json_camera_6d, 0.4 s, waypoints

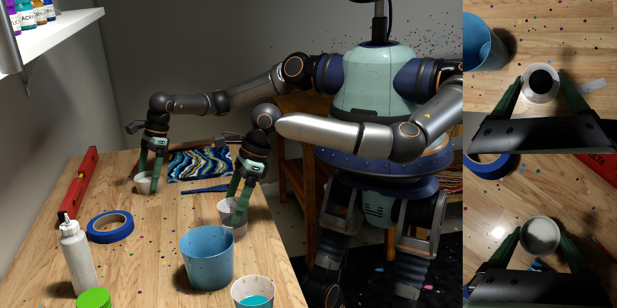R -244 79 1244, -21 96 18, -60 -27 75, 74. L 0 131 985, -33 90 28, -23 -36 90, 70. Camera 578, -9 -91 -40
{"right": {"position": [-0.244, 0.079, 1.244], "rotation": [-0.773, -0.051, -0.632, -0.600, -0.266, 0.755], "gripper": 0.074}, "left": {"position": [0.000, 0.131, 0.985], "rotation": [-0.916, -0.233, -0.326, -0.229, -0.361, 0.904], "gripper": 0.070}}

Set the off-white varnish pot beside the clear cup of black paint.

{"right": {"position": [-0.236, 0.067, 1.231], "rotation": [-0.754, -0.042, -0.655, -0.626, -0.255, 0.737], "gripper": 0.072}, "left": {"position": [-0.005, 0.131, 0.972], "rotation": [-0.916, -0.234, -0.326, -0.229, -0.361, 0.904], "gripper": 0.067}}
